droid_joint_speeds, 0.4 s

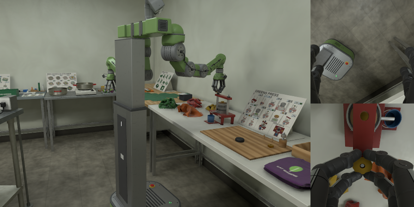R joints -15 50 22 38 124 143 -30, 662 -46 235, 0 -1 -100, -98 20 0, 1, tips 19 -8 145, 18 9 145, -18 9 145, -18 -7 145. L joints 100 -11 79 49 109 160 -135, 5 618 200, 0 0 -100, 81 59 0, 126, tips 18 74 147, 18 -74 147, -18 -74 147, -18 74 147. Torso joints 755. Base. Camera -751 -1316 530, 52 82 -22, 85 -53 1

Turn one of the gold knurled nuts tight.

[0.00, 0.15, -0.35, 0.26, -0.10, 0.15, 1.95, 0.99, 0.000, -0.004, 0.001, 0.000, 0.009, 0.006, 0.000, 0.012, 0.004, 0.000, -0.010, 0.004, 0.00, 0.00, 0.00, 0.00, 0.00, 0.00, 0.00, 0.00, 0.000, 0.000, 0.000, 0.000, 0.000, 0.000, 0.000, 0.000, 0.000, 0.000, 0.000, 0.000, 0.000, 0.000, 0.000, 0.000]
